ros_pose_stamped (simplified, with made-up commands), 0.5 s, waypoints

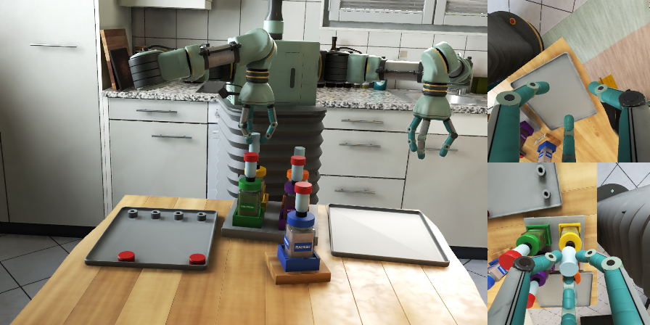R 349 -118 225, 1 0 -100, -64 77 -1, 25, tips 0 -20 147, 18 10 147, -18 10 147. L 441 334 209, 0 0 -100, 27 96 0, 69, tips 0 43 147, 37 -21 146, -37 -21 146. Base. Camera 1587 -380 525, -94 18 -28, 18 98 4
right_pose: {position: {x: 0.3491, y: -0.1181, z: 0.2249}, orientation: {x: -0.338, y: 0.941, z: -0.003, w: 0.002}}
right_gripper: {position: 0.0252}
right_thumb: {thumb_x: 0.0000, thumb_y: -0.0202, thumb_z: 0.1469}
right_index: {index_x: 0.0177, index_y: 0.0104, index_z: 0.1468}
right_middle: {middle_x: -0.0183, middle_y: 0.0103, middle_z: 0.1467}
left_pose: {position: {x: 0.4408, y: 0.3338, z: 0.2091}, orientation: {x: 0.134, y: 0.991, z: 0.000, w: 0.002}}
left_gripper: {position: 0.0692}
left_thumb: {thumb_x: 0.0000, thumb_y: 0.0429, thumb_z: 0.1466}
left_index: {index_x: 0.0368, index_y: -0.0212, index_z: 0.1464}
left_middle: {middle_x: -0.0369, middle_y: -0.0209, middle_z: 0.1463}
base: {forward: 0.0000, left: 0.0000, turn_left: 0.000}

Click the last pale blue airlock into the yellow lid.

right_pose: {position: {x: 0.3472, y: -0.1106, z: 0.2264}, orientation: {x: -0.338, y: 0.941, z: 0.000, w: 0.002}}
right_gripper: {position: 0.0103}
right_thumb: {thumb_x: 0.0000, thumb_y: -0.0184, thumb_z: 0.1461}
right_index: {index_x: 0.0155, index_y: 0.0092, index_z: 0.1459}
right_middle: {middle_x: -0.0158, middle_y: 0.0093, middle_z: 0.1458}
left_pose: {position: {x: 0.4400, y: 0.3331, z: 0.2091}, orientation: {x: 0.130, y: 0.991, z: 0.002, w: 0.001}}
left_gripper: {position: 0.0701}
left_thumb: {thumb_x: 0.0000, thumb_y: 0.0429, thumb_z: 0.1467}
left_index: {index_x: 0.0374, index_y: -0.0219, index_z: 0.1462}
left_middle: {middle_x: -0.0366, middle_y: -0.0206, middle_z: 0.1460}
base: {forward: -0.0007, left: -0.0001, turn_left: 0.000}
